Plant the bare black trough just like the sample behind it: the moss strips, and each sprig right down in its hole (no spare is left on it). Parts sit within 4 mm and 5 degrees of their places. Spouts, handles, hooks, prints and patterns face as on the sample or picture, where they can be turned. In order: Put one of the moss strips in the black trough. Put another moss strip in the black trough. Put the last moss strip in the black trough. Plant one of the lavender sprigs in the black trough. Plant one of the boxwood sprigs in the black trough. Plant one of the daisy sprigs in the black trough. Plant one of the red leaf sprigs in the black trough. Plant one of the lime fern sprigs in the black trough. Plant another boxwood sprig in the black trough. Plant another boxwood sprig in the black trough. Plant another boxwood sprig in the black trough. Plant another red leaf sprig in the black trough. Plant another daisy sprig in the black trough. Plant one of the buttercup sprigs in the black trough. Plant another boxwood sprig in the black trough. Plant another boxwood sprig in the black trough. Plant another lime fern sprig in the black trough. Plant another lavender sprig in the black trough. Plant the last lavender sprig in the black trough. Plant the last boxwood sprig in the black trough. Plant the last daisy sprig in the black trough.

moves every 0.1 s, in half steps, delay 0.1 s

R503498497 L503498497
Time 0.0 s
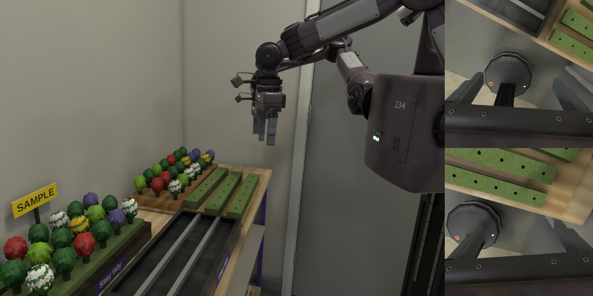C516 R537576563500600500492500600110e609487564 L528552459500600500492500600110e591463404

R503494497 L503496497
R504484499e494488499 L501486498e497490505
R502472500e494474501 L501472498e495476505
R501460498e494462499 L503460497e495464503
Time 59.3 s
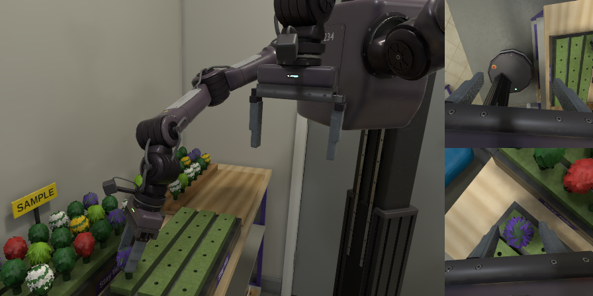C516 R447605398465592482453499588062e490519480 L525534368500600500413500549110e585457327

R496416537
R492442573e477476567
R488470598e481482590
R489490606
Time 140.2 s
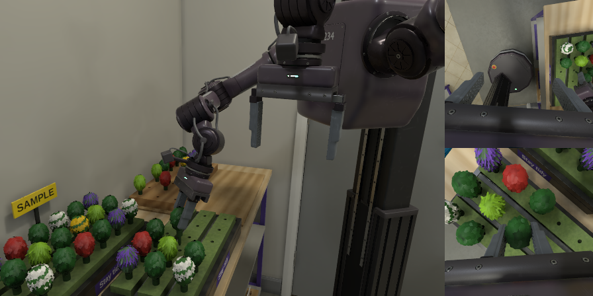C516 R472599424466592482452500588036e493530512 L525534368500600500413500549110e585457327

R501524502
R503524501
R503524503
R501524504
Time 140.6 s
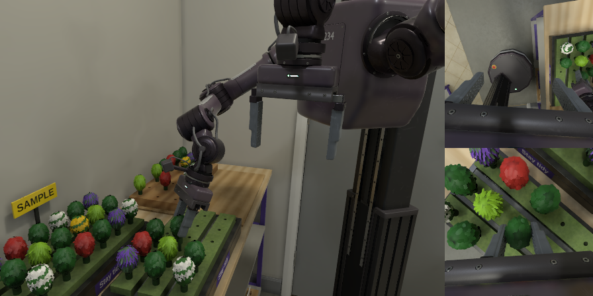C516 R472603424466592482452500588036e494532512 L525534369500600500413500549110e585457327

R501526504
R501522504
R501518504
R501512502
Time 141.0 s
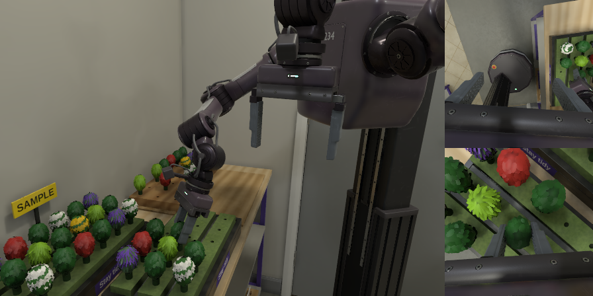C516 R472608424466592482452500588036e495533513 L525534369500600500413500549110e585457327

hold
hold
R501506504
R501500502500500500500
hold
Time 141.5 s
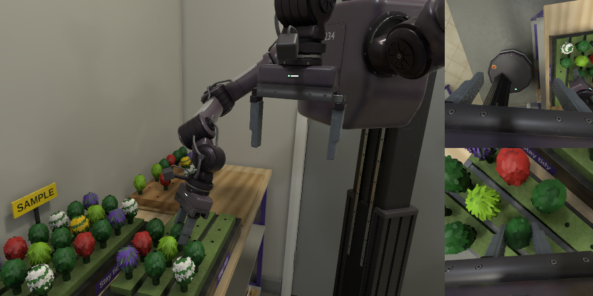C516 R472609424466592482452500588036e495533513 L525534369500600500413500549110e585457327

hold
hold
R501498502
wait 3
R503498501500500500526
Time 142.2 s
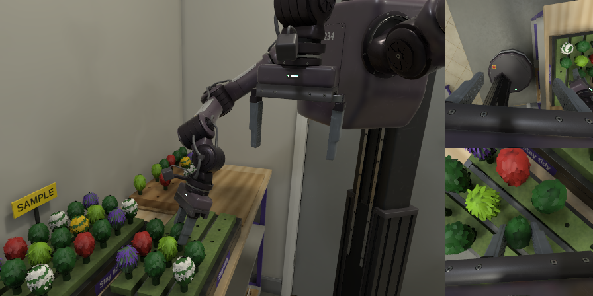C516 R472609424466592482452500588036e496533513 L525534369500600500413500549110e585457327

hold
hold
R501498504
hold
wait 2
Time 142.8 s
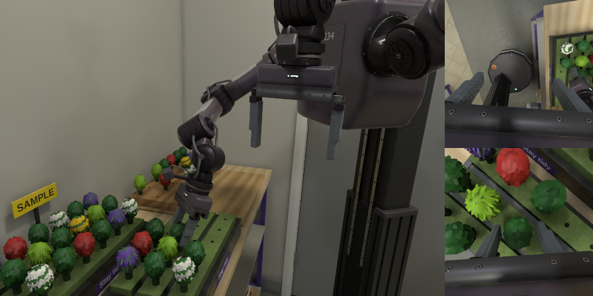C516 R472609424466592482452500588062e496533513 L525534368500600500413500549110e585457327

R501484502
R501458504
R501432510
R498414520e480470505
